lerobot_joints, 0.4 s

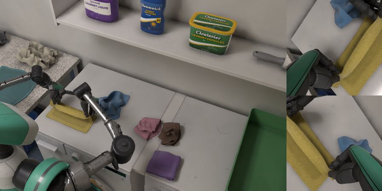R joints 98 33 -73 101 73 -90 46, 521 -46 913, -28 -10 -95, 90 32 -30, 0, tips 15 38 125, 21 52 126, 3 50 125, -13 47 122, -28 49 109. L joints 91 49 -65 107 76 -90 33, 520 149 914, -28 10 -96, -89 35 29, 0, tips 13 -38 125, 22 -52 126, 1 -50 126, -13 -47 121, -27 -49 109. Torso joints 162. Base. Camera -224 -719 2066, 62 30 -72, 44 -90 0
{"right_j1.pos": 97.7, "right_j2.pos": 33.1, "right_j3.pos": -73.5, "right_j4.pos": 101.2, "right_j5.pos": 73.5, "right_j6.pos": -90.3, "right_j7.pos": 45.8, "right_grip.pos": 0, "right_thumb_x.pos": 15.2, "right_thumb_y.pos": 37.7, "right_thumb_z.pos": 125.4, "right_index_x.pos": 21.4, "right_index_y.pos": 51.8, "right_index_z.pos": 126.1, "right_middle_x.pos": 3.4, "right_middle_y.pos": 50.1, "right_middle_z.pos": 125.5, "right_ring_x.pos": -12.6, "right_ring_y.pos": 47.1, "right_ring_z.pos": 121.8, "right_little_x.pos": -27.6, "right_little_y.pos": 49.0, "right_little_z.pos": 109.0, "left_j1.pos": 90.9, "left_j2.pos": 49.0, "left_j3.pos": -65.0, "left_j4.pos": 107.3, "left_j5.pos": 75.7, "left_j6.pos": -90.4, "left_j7.pos": 33.3, "left_grip.pos": 0, "left_thumb_x.pos": 13.5, "left_thumb_y.pos": -38.1, "left_thumb_z.pos": 125.0, "left_index_x.pos": 21.8, "left_index_y.pos": -51.7, "left_index_z.pos": 126.1, "left_middle_x.pos": 1.4, "left_middle_y.pos": -49.9, "left_middle_z.pos": 126.5, "left_ring_x.pos": -12.7, "left_ring_y.pos": -46.9, "left_ring_z.pos": 121.4, "left_little_x.pos": -27.0, "left_little_y.pos": -49.4, "left_little_z.pos": 109.4, "t1.pos": 161.8, "forward.pos": 0.0, "left.pos": 0.0, "turn_left.pos": 0.0}

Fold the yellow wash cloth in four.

{"right_j1.pos": 99.0, "right_j2.pos": 32.2, "right_j3.pos": -72.3, "right_j4.pos": 97.4, "right_j5.pos": 70.4, "right_j6.pos": -87.7, "right_j7.pos": 43.6, "right_grip.pos": 0, "right_thumb_x.pos": 20.9, "right_thumb_y.pos": 80.3, "right_thumb_z.pos": 101.7, "right_index_x.pos": 18.5, "right_index_y.pos": 27.1, "right_index_z.pos": 113.9, "right_middle_x.pos": 4.6, "right_middle_y.pos": 39.0, "right_middle_z.pos": 119.6, "right_ring_x.pos": -12.6, "right_ring_y.pos": 47.8, "right_ring_z.pos": 121.8, "right_little_x.pos": -27.5, "right_little_y.pos": 49.2, "right_little_z.pos": 108.7, "left_j1.pos": 92.3, "left_j2.pos": 47.1, "left_j3.pos": -63.8, "left_j4.pos": 102.8, "left_j5.pos": 73.0, "left_j6.pos": -88.0, "left_j7.pos": 31.6, "left_grip.pos": 0, "left_thumb_x.pos": 20.1, "left_thumb_y.pos": -79.6, "left_thumb_z.pos": 102.8, "left_index_x.pos": 18.2, "left_index_y.pos": -25.7, "left_index_z.pos": 113.0, "left_middle_x.pos": 5.4, "left_middle_y.pos": -37.3, "left_middle_z.pos": 119.6, "left_ring_x.pos": -12.7, "left_ring_y.pos": -47.3, "left_ring_z.pos": 121.6, "left_little_x.pos": -27.0, "left_little_y.pos": -49.4, "left_little_z.pos": 109.4, "t1.pos": 161.7, "forward.pos": 0.0, "left.pos": -0.2, "turn_left.pos": 0.0}
